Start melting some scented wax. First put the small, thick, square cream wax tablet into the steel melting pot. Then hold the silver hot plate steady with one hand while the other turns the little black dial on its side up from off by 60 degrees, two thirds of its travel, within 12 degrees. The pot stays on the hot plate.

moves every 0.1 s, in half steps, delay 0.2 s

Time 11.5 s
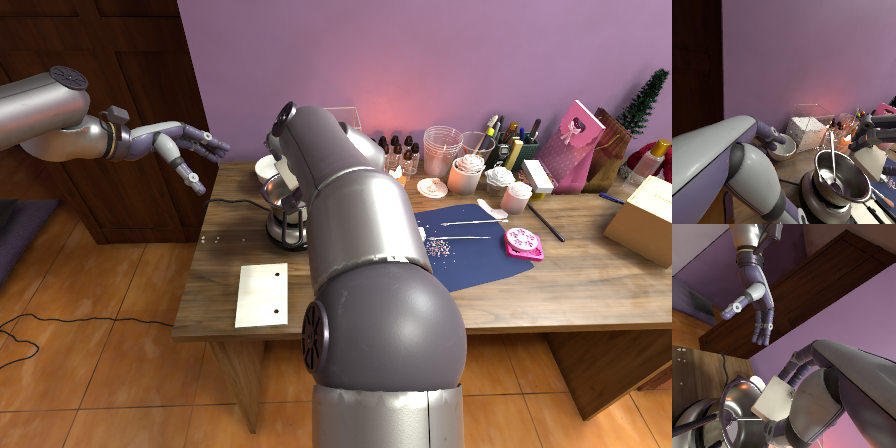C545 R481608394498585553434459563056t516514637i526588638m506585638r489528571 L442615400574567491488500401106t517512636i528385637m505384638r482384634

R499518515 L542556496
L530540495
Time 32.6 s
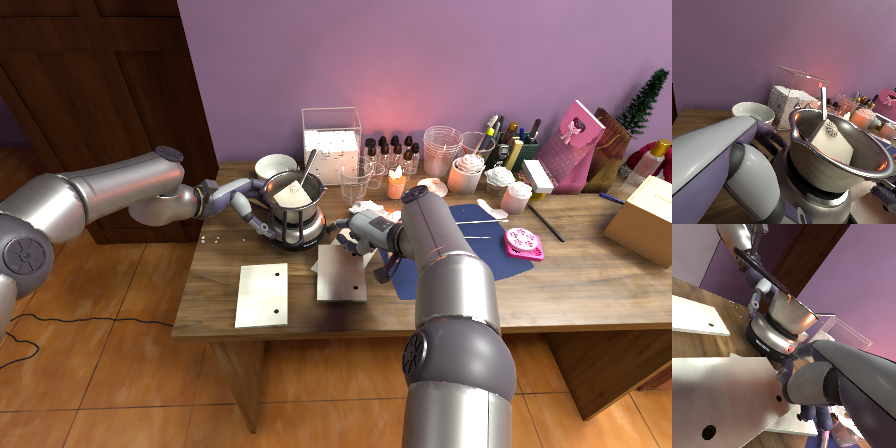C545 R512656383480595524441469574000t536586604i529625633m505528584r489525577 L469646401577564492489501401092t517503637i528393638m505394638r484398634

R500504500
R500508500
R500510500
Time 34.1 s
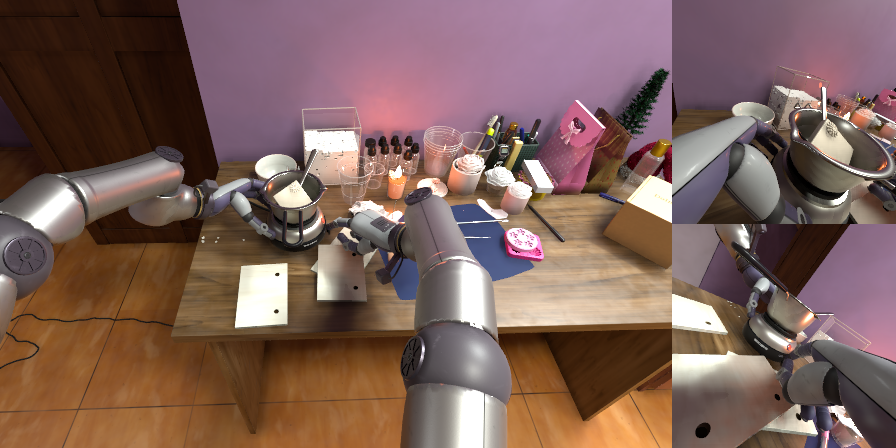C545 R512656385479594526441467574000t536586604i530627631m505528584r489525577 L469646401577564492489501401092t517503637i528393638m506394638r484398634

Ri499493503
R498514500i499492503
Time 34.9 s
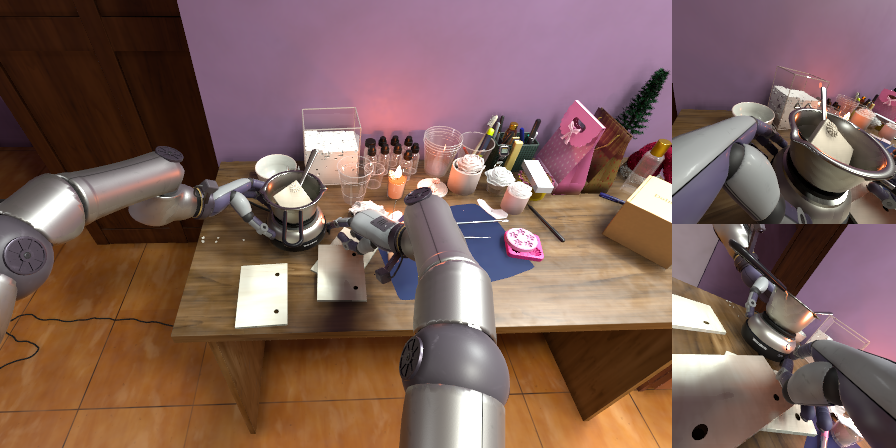C545 R512656385479594526442466574000t536586604i530627632m506528584r489525577 L469646401577564492489501401092t517503637i528393638m505394638r484398634

R503496495i499489504
R511482493i499489504
R521468495
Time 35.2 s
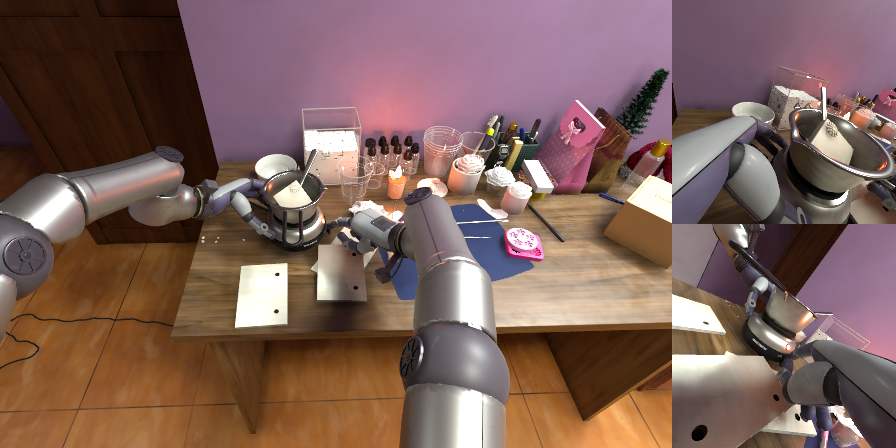C545 R513656385479594526442467574000t536586604i530625632m506528584r489525577 L469646401577564492489501401092t517503637i528393638m506394638r484398634

R530460497i500504499
R530462497500500498500i501507497
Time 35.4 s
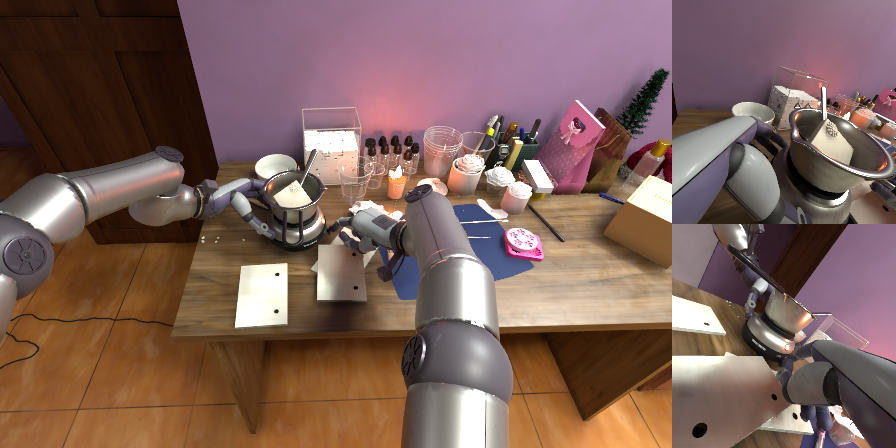C545 R514654384480595525441468575000t536586604i529616636m506528584r489525577 L469646401577564492489501401092t517503637i528393638m506394638r484398634

R520476497i501507497
R508488498
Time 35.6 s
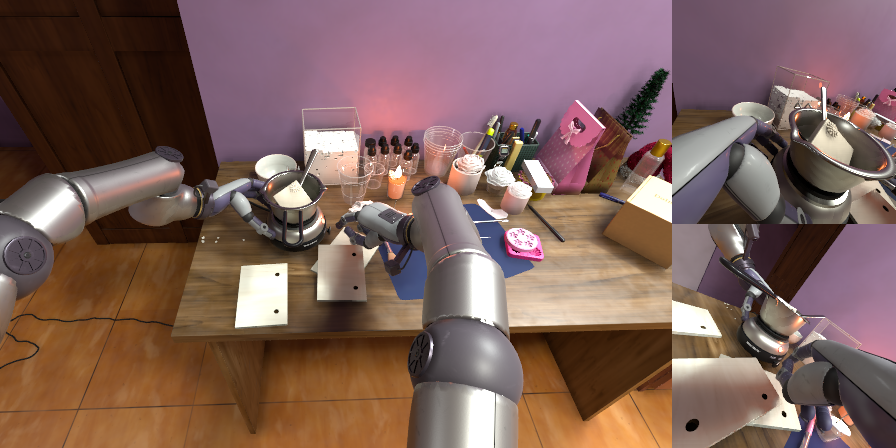C545 R518649384481595524441469575000t536586604i529618635m505528584r489525577 L469646401577564492489501401092t517503637i528393638m506394638r484398634

hold
Ri500501500
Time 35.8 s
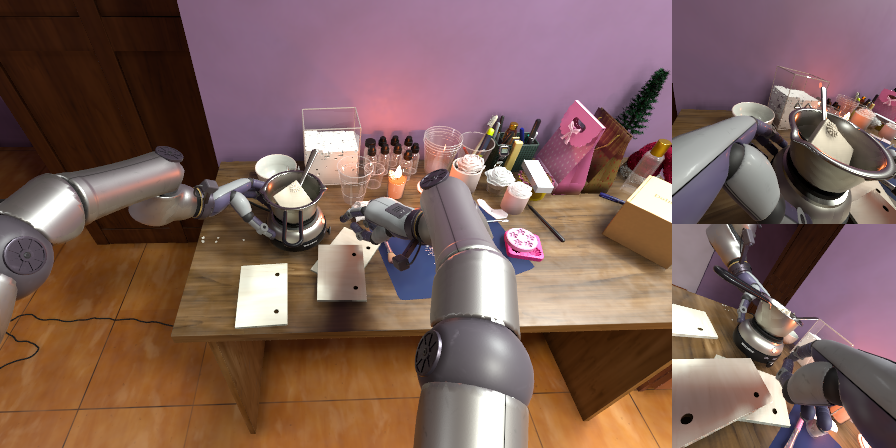C545 R519647384481595525441469574000t536586604i529622633m506528584r489525577 L469646401577564492489501401092t517503637i528393638m505394638r484398634

hold
R502498500 Lt499493501i500503501m500501500r500500501
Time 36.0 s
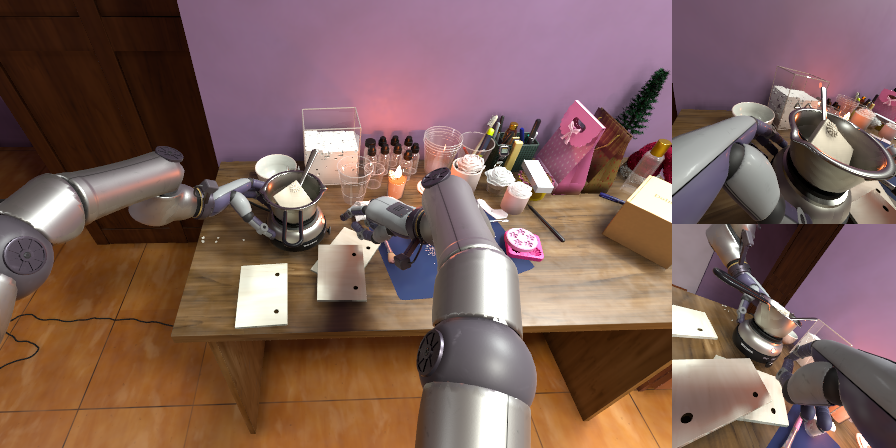C545 R519647383481595524441469575000t536586604i529624633m506528584r489525577 L469646401577564492489501401092t517503637i528393638m505394638r484398634

R505494497 Lt499500501i500499501m500497501r499494501
R509486494 L496502499t499507500i500497501m500492501r499488500
R510480491 L486494501t499509499i500496500m500490500r499486499
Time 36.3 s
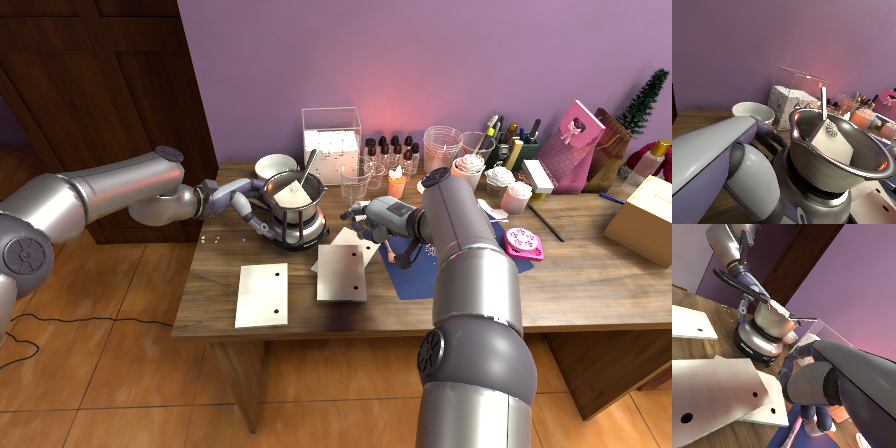C545 R520646383481595524441469574000t536586604i529624633m506528584r489525577 L469646401577564492489501401094t517503637i528393638m505394638r484398634

R513472487 L474484502t500508498i501493498r499490499
R515470484 L466474504i501495498
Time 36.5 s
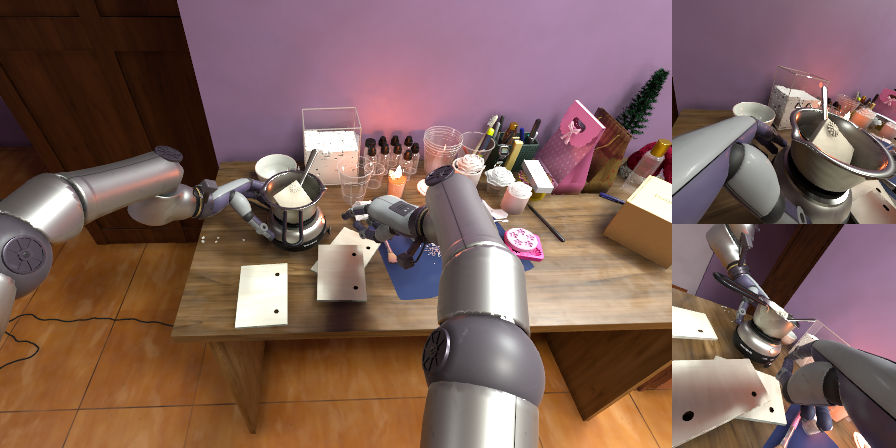C545 R521644382481595524441469575000t536586604i529624633m505528584r489525577 L468646401576564492489500401104t516509637i528390639m505387638r483388634

R517466484 L450466505i500497499m500499500r500499500
R517468484 L430458508
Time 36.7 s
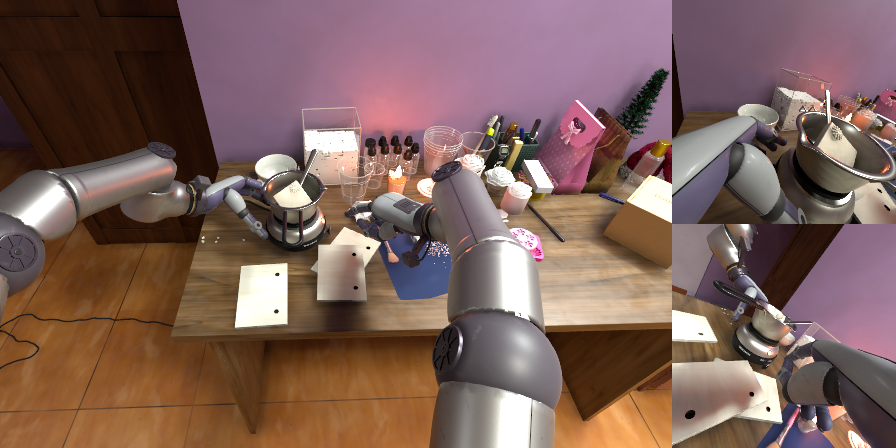C545 R522641381481595525441469575000t536586604i529624633m506528584r489525577 L465644401576564492489500401106t516512636i528387638m506384638r482384634

R515470484 L416450509
R513474487 L416450509
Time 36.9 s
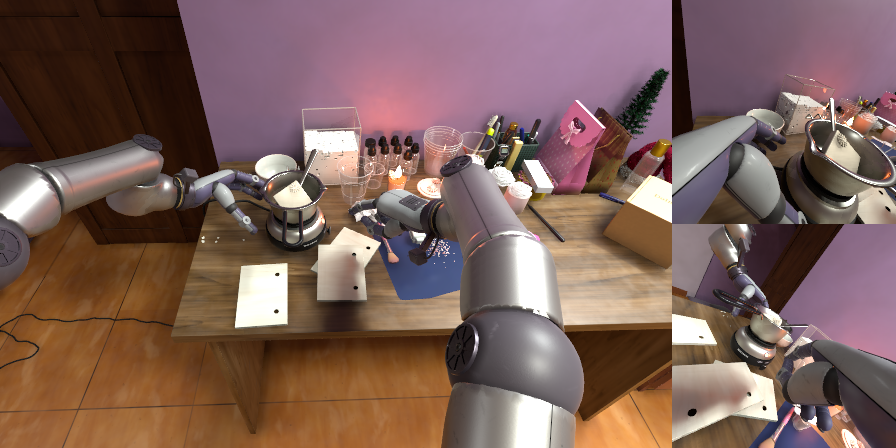C545 R525637379481595525441469575000t536586604i529624633m506528584r489525577 L456639402576564492489500401106t516513635i528385637m505384638r482384634

R510478490 L426458509
R508486492 L444470507
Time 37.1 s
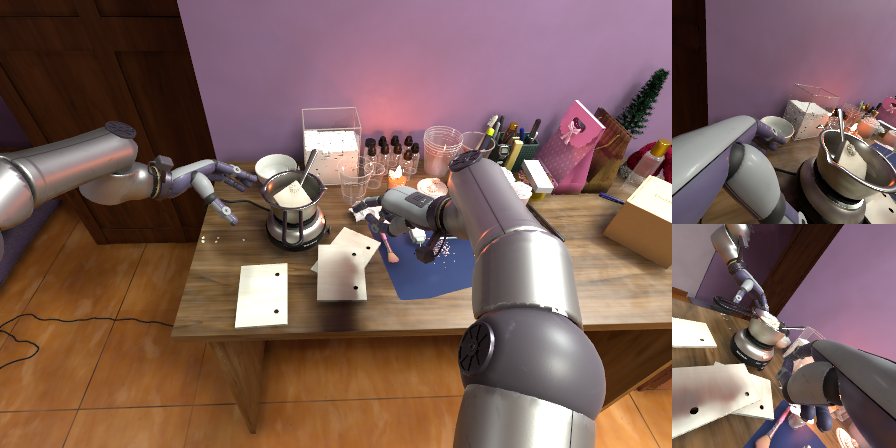C545 R526634377481595525441469575000t536586604i529624633m506528584r489525577 L447633403576564492489500401106t516513635i528385637m505384638r482384634

R505492497 L468484503
hold
